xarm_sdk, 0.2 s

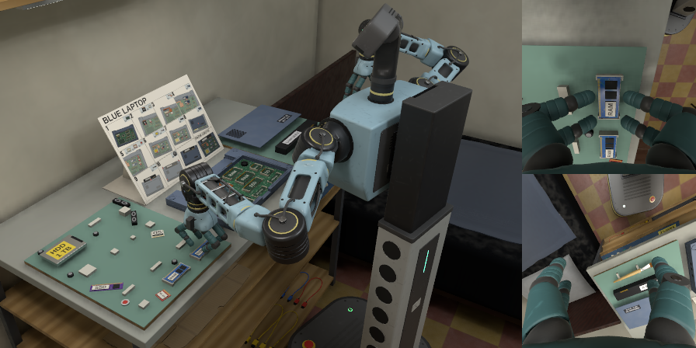R 300 -291 1043, 0 0 -100, 20 98 0, 112, tips 19 -66 131, 19 66 131, -19 66 131, -19 -66 131. L 247 472 848, 0 0 -100, -97 -25 0, 30, tips 19 23 109, 19 -23 109, -19 -23 109, -19 23 109. Base. Camera -622 1084 1740, 61 -59 -53, -69 -72 0
right.set_servo_cartesian([300.1, -291.0, 1043.1, -180.0, 0.0, 168.6])
right.set_gripper_position(850)
right.move_thumb(18.6, -65.9, 131.1)
right.move_index(18.6, 65.7, 131.2)
right.move_middle(-18.6, 65.7, 131.2)
right.move_ring(-18.6, -65.7, 131.2)
left.set_servo_cartesian([246.9, 471.9, 848.1, -180.0, 0.1, -75.6])
left.set_gripper_position(228)
left.move_thumb(18.6, 23.0, 109.2)
left.move_index(18.6, -23.2, 109.3)
left.move_middle(-18.6, -23.1, 109.1)
left.move_ring(-18.6, 23.0, 109.0)
base.move(0.0, 0.0, 0.0)

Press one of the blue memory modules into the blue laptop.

right.set_servo_cartesian([300.1, -291.2, 1043.0, -180.0, 0.0, 168.6])
left.set_servo_cartesian([246.8, 471.0, 834.6, -179.9, 0.1, -75.6])
left.move_thumb(18.6, 23.4, 109.1)
left.move_index(18.6, -23.8, 109.5)
left.move_middle(-18.6, -23.6, 109.4)
left.move_ring(-18.6, 22.7, 108.9)
base.move(0.0, -0.1, 0.0)
